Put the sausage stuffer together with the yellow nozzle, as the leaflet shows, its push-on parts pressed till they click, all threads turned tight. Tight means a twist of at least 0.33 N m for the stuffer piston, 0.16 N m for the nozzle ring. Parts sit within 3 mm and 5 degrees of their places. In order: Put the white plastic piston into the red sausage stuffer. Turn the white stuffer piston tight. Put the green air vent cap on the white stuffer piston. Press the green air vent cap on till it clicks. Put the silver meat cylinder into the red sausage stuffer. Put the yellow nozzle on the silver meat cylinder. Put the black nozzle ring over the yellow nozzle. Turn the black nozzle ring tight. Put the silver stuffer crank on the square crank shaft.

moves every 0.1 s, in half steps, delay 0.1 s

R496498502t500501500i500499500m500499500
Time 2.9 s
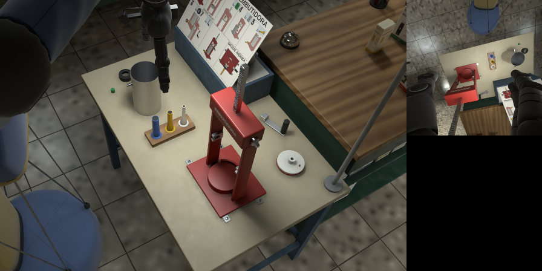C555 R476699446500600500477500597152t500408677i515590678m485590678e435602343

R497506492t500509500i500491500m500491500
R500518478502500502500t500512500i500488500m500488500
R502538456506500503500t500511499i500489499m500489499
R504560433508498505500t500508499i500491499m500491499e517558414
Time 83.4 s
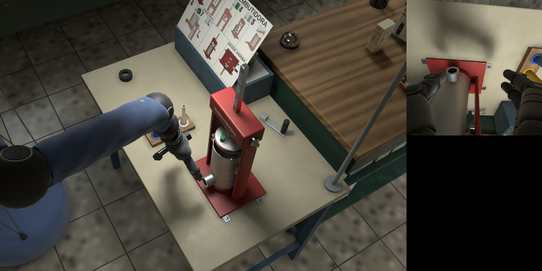C555 R498815443526595515448500586124t500426677i515573678m485573678e413687354

R496494504t500505500i500495500m500495500
R489484515498502502500t500511500i500488500m500488500
R481472534497506506500t500511500i500488500m500488500
R471456563495510512500t500508500i500488500m500488500
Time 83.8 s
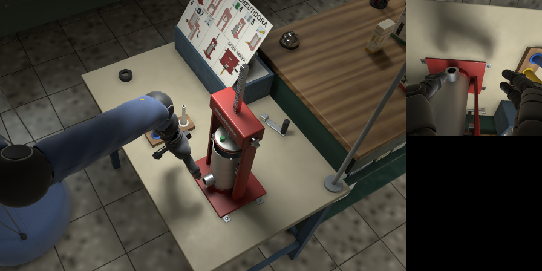C555 R497814445525596515449500586115t500431677i515568678m485568678e414686355

R466448587493510515500t500505500i500488500m500488500e537468581
R467452605493510515500t500504500i500488500m500488500e543466601
R470460615493512517500t500506500i500488500m500488500e546476614
R472476619491512517500t500508500i500488500m500488500e547492622
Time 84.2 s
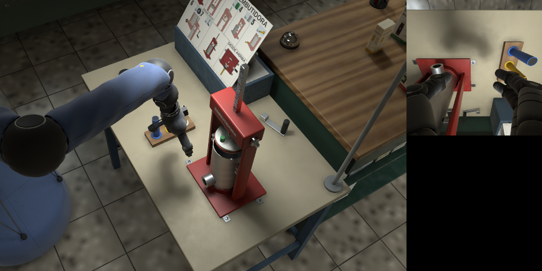C555 R491804462517598510456499590091t500439677i515553678m485553678e421679370

R470492619491512515500t500509500i500488500m500488500e543504625
R466512611491512515500t500509500i500488500m500488500e539518619
R466526597493510513500t500511500i500488500m500488500e532524608
R472528569495508510500t500512500i500490500m500490500e521524576
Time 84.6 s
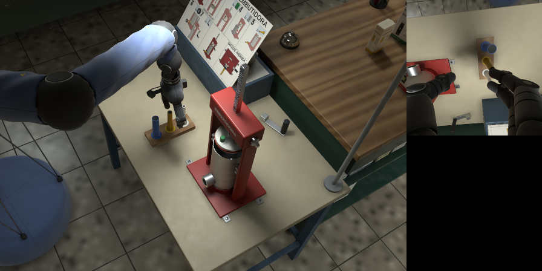C555 R485803487505600503465499594067t500449677i515539678m485539678e431678396

R479520540497504506500t500512500i500495500m500495500e514526549
R487508517t500512500i500497500m500496500e506514520
R496500504t500502500i500498500e503508506
Rt500507498i500492498m500492498
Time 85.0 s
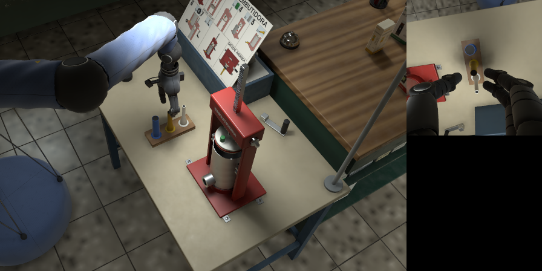C555 R481808498500600500468500595044t500463677i515530678m485530678e435682408

Rt500502500i500499500m500499500
Rt500510498i500495499m500495499
Rt500502501i500503501m500503501
R498498504t500503499i500499500m500499500
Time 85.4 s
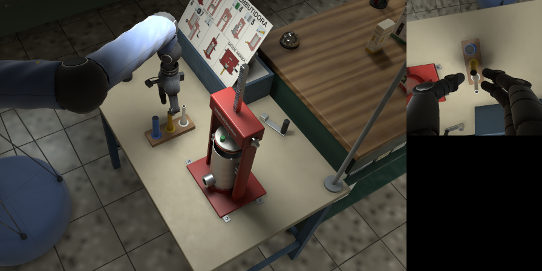C555 R481808498500600500468500595034t500469676i515526677m485526677e435682408

R500500504t500498501i500503501m500503501
hold
hold
hold
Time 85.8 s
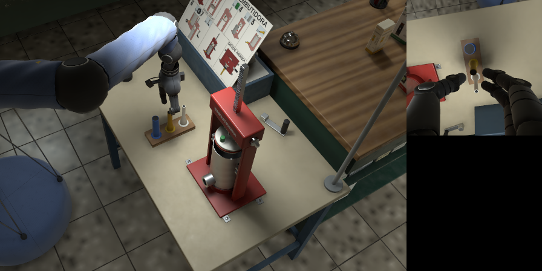C555 R482808498500600500468500595035t500470676i515527678m485527678e435682408

R498528498m500501500
R497560494500502500500
R497568494
R500558496e507538507
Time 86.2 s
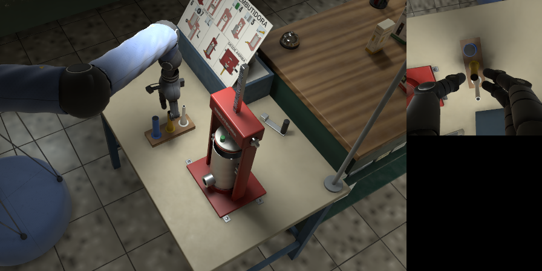C555 R481817497500600500469500595036t500470677i515528678m485528678e436687408

R496548498
R496538500
R498522502
R498506502
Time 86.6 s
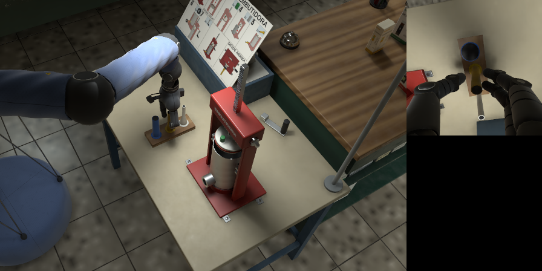C555 R481828496500600500469500595036t500470677i515528678m485528678e437694409

hold
hold
Rt500504500i500496500m500496500
R498496502498498500500t500505500i500495500m500495500
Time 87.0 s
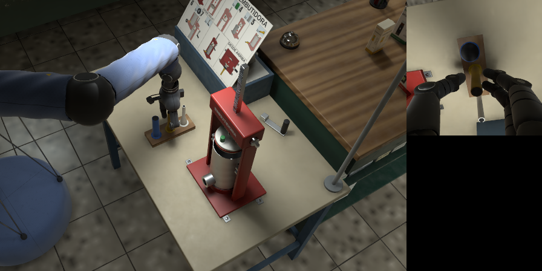C555 R481828497500600500469500595036t500470677i515528678m485528678e437695409

Rt500505500i500495500m500495500
Rt500505500i500495500m500495500
Rt500505500i500495500m500495500
Rt500505500i500495500m500495500
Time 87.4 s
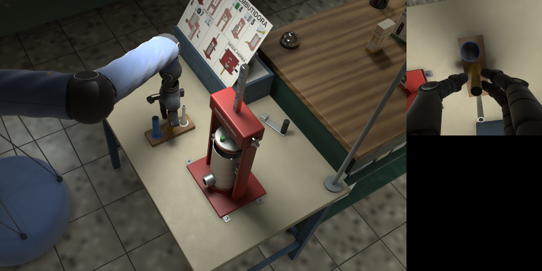C555 R481828497500600499468500595023t500476677i515522678m485522678e437695410

Rt500505500i500495500m500495500
Rt500505500i500495500m500495500
Rt500505500i500495500m500495500
Rt500505500i500495500m500495500
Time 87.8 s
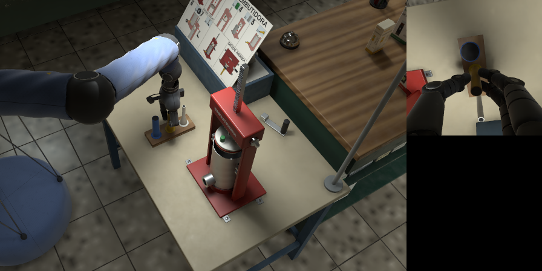C555 R481828497500600500468500595012t500482677i515516678m485516678e437695410

Rt500499500i500499500m500494500
Rt500504498i500496498m500496498
Rt500512495i500490496m500492496
R498496502t500519491i500487494m500489494
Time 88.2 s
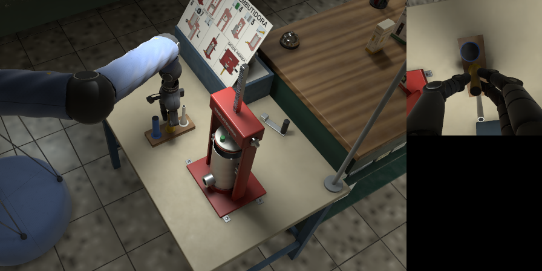C555 R481828497500600500468500595009t500483677i515514678m485513678e437695410

R498478502t500515494i500490496m500491496
R498454502i500490496m500490496
R498434500i500489496m500489496
R498422500t500514494e491452493
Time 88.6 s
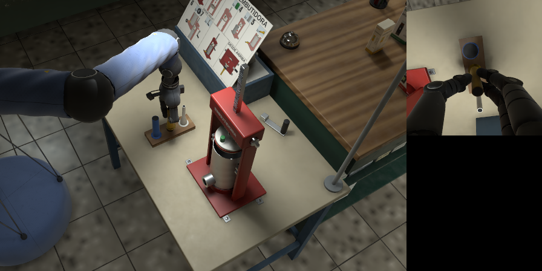C555 R481821497500600500468500595006t500485676i515513678m485514678e437692409

R500410502t500515493i500488495m500488495
R498404502t500516493
R498402502t500518492i500486494m500486494
R500406502t500519492i500485494m500485494e486446497
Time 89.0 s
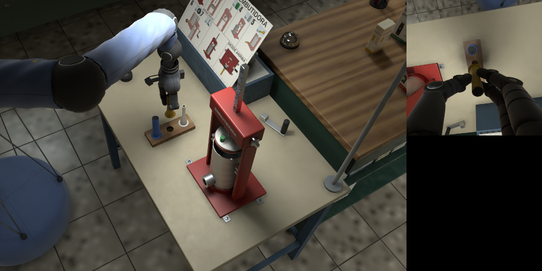C555 R481802497500600500468500595006t500485676i515513678m485513678e434680407

R498442502
hold
hold
hold
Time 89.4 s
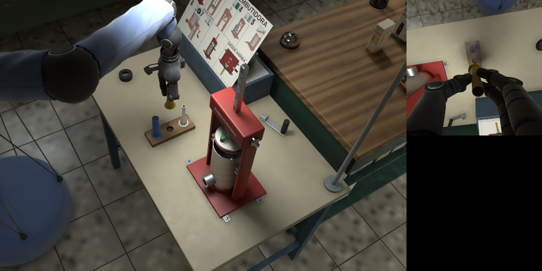C555 R481792497500600500468500595005t500486676i515513678m485514678e432672406

R498496500
hold
hold
R496496502
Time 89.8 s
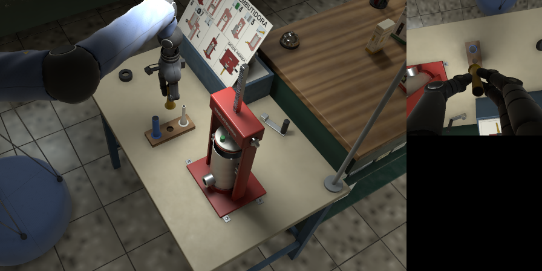C555 R482792496500600500468500595005t500486676i515513678m485514678e432672406

hold
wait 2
R503496484502510496500
R509496461505522492500e491506443
R516498430513538487500e479506403
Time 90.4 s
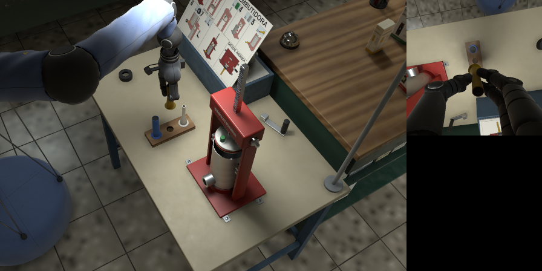C555 R482791495501600500472501596005t500486676i515513678m485514678e431672404

R520502408519554484500e468516370
R513508400521560484500
R508512403523560484500
R502516411525558486500
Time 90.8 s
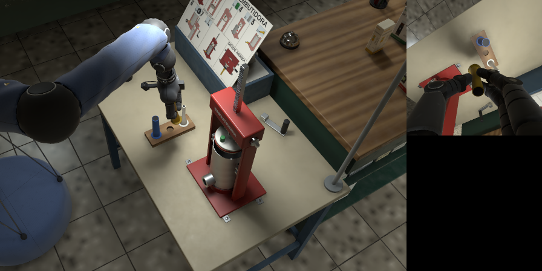C555 R485793476514599509508490599005t500486676i515513678m485514678e424675378

R496520414529558487500e438554363
R491524417531560487500
R487526419535560489500
R483534421539558491500
